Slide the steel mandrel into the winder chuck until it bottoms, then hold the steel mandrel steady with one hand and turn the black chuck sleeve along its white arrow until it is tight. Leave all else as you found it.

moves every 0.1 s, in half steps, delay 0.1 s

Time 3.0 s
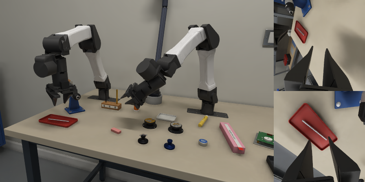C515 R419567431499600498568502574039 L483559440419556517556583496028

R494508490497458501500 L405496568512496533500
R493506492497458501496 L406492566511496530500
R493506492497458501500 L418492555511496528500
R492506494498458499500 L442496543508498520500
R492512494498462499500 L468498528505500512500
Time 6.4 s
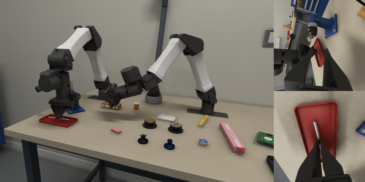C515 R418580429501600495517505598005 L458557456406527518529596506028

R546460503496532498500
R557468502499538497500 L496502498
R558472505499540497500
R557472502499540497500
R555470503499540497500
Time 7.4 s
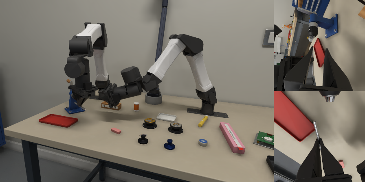C515 R443567432502600494571503570005 L458557456405525518526596507028

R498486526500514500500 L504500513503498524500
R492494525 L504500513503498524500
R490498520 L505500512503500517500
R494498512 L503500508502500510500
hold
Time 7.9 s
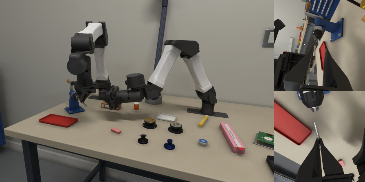C515 R443565437501600495577502564005 L459557459402509517510599508028

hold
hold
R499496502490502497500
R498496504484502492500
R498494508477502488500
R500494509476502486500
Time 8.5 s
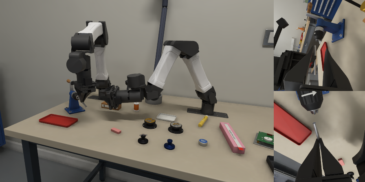C515 R442565438504599490578504563005 L459556459402507516509599508028

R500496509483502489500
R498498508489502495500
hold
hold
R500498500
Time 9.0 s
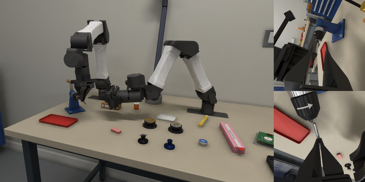C515 R442564440510597478579505561005 L459556459402507516509599508028

hold
R500498500498498499500
R496496503498496499500
R495494506496494500500
R490496511497496501500
R488498514
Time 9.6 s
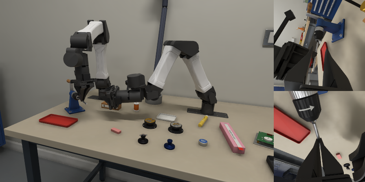C515 R441564441511597477578506563005 L459556459402507516509599508028

hold
hold
R499500502
hold
R498500504
R494500512502500501500
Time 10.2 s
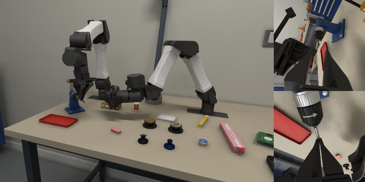C515 R440564442511597477577506563005 L459556459402507516509599508028

R488502523504500502500
R486502527
R486502527
R486502529504500500500
R486502531506502501500
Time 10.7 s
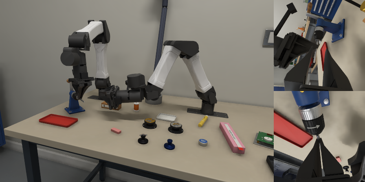C515 R436564447509597478577507563005 L459556459402507516509599508028

R487502538510502503500
R486504545514504503500
R485506546516504504500
hold
hold
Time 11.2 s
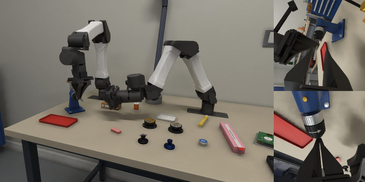C515 R435564448509597478577507564005 L459556459402507516509599508028

R495502522508502502500 L486504484
R502500505501500498529 L469504464500500500500
R504500502499500497500 L450508448499500502500
R499500506503502499528 L442516437497498501500
R495502511507502504500 L442518441
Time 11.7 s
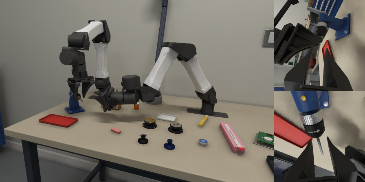C515 R436564448511597476577507564044 L452557452402507516508599508028

R491504513514500507508 L448516456498500499500
R485506517522500500500 L452512476
R482508522527500491500 L458512490
R486510524530498481500 L468512493
R488508523530496477500 L479510498
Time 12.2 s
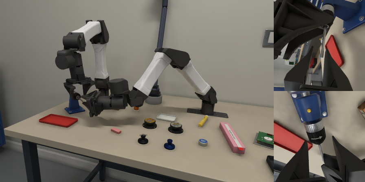C515 R433565452512599492577495564056 L441559444401506516508599507028

R491506518528498476500 L487506503
R492504516523498480500 L494504504
R495504511515500488500 L496504503
hold
hold
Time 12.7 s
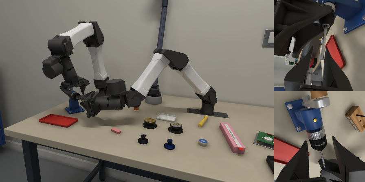C515 R431567456527596511573473562056 L439559444401507516508599507028

R500500500501500498500
hold
R500500500501500498490 L498508504501500498492
R499506506500500500500 L500514504
R497514510499498502500 L503522504
L503520504
R500504504
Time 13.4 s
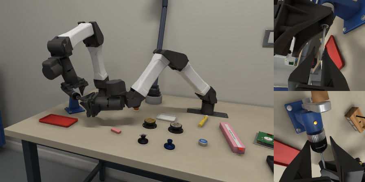C515 R430568457527596511573472562046 L439560444402507516508599507020

hold
R499500502498500499460 L502506501501500498480
R500500500498500499460
R500500500500500500460 L500508504
R501498503500500500490
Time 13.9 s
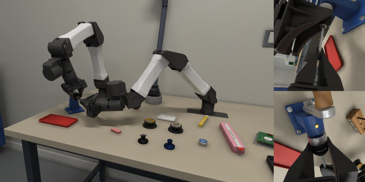C515 R430569457526596511573473563033 L439560445401506516507599507005

R501498503500500500490 L502512505501502498500
R502498501495500504490 L504510527501508498500
R503498499492502512500 L505506547501514498500
R501496498485502521500 L506508550502516496500
R500496496479502528500
R500498496476502530500
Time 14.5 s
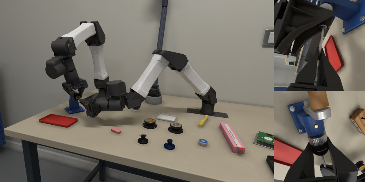C515 R430569457519598506575482564034 L439560446402505517507600507005

R500498496475502532500
R499500497475502532500
R499500497475502532500
R500502500475502532500
R500504500475502532500
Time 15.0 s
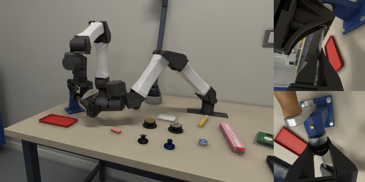C515 R430567455492598483576517563034 L439560446402506517507600507005

R500504500477502531500
R500506500478500529500
R498508499478500529500
R498510499477500531500
R498512499477500531500
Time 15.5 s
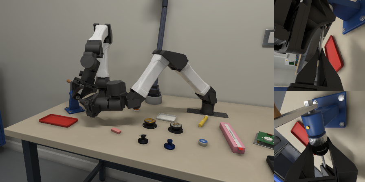C515 R430565455466586463569550553034 L439560446402506517507600507005

R497512496477500531500
R497514496477500531500
R496516495478500529500
R496516495482500527500
R493518496486498522500
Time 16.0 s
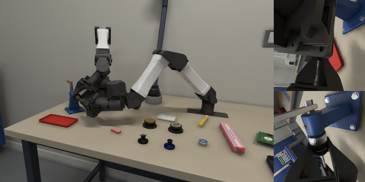C515 R430564455444564448553576537034 L439560446402506516507600507005

R494518495494498512500
R494520495
hold
hold
R498512495503498499500
R500504496503498499513
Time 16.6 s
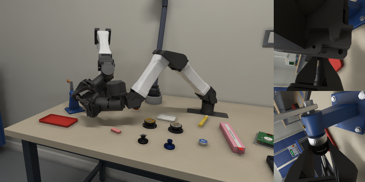C515 R430564456437553444544585529034 L439560446402506516507600507005

R501504498
R499502497
R499502497500498500500
R500502496501500498500
R502502496509500491500
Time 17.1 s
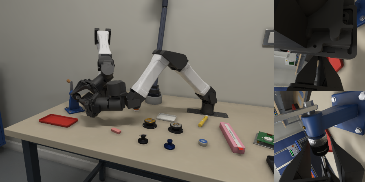C515 R430564456437553444544585530047 L439560446402506516507600507005

R505500496516500481500
R505498496520498474500
R503498499524498470500
R502500505525500468500
R503500508525500468500
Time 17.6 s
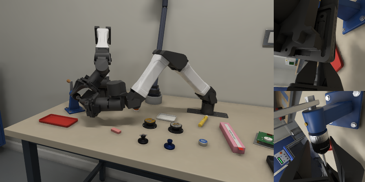C515 R430564455449571452558570543047 L439560446402506516507600507005

R503502508524500470500
R503502508523500473500
R503502508515500483500
hold
hold
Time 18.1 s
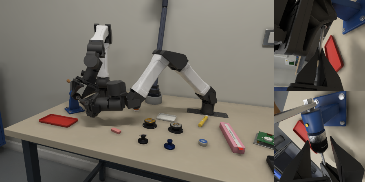C515 R431564456465587464569550553047 L439560446402506516507600507005

R498500504503502499460
R499500502501502498460
R500500500500500500460
R505502503504500497490
R503502504501500498490
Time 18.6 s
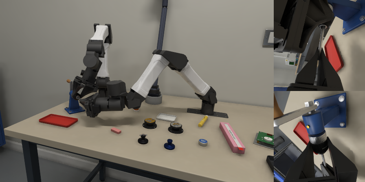C515 R430564456465586464569550552034 L439560446402506516507600507005

R504502505495500506490
R504502505487502516500
R503504504481502524500
R502504501479502528500
R500504500478502529500
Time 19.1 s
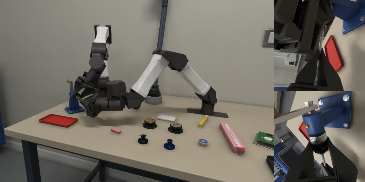C515 R431564456454578457563563546034 L439560446402505516507600507005

R497506496478500529500
R497506496479500528500
R498506495484498523500
R496508494490498515500
hold
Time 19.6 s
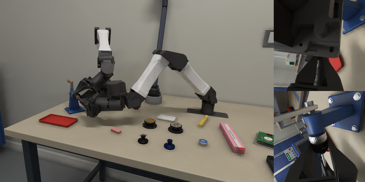C515 R431563457438557446548582532034 L439560446402505516507600506005

hold
hold
R499504493
R502500496503500499522
hold
hold
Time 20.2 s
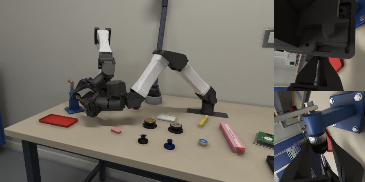C515 R431564457437556447547582532055 L439560446402505516506600506005

R500496496498498499500
L507510544
R500498496 L507512526502510496500
L506512505503502495500
L505514485503496495500
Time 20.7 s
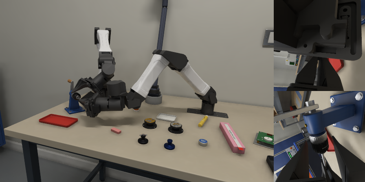C515 R431563457437556446547583532056 L439560445401505516506600506005

L505516469503490495500
L505516473
L505516473
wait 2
L505514491503498495500
L504514506503502495525
L504514506
L503514504
L501512503502500496500
R501500498 L504506497
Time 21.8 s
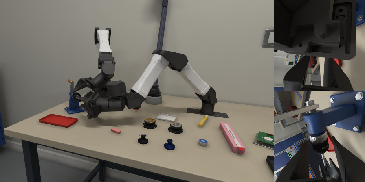C515 R431563457437556446547583532056 L439561445401507516508599507030

R508494502503498495500 L511502488501500498500
R519484507506498488500 L519496480
R529468514510498480500 L535486466500500500500
R536456523514498476500 L548470455
R537442532515498474500 L554450447
R536434539517498475500 L555436445
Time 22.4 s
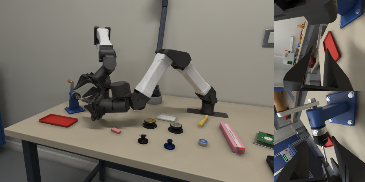C515 R436558459445567449555574538056 L445560439402508516509599507030

R531440536516498481500 L549440453497500501500
R525454531515500488500 L539456464
R514474521510500494500 L522476480
L511492492
hold
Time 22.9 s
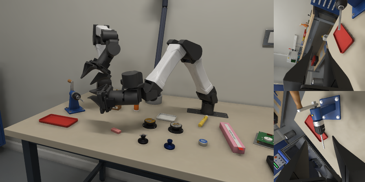C515 R443546466456579457564561547056 L455548429401507516508600506030

hold
hold
hold
hold
hold
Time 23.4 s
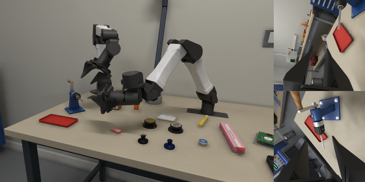C515 R443546466456579458564560547056 L456549428401507515508599507030

hold
hold
hold
hold
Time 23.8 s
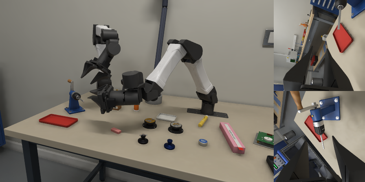C515 R443546466456579458564560547056 L456549428401507515508599507030

hold
hold
hold
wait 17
R502498501
done
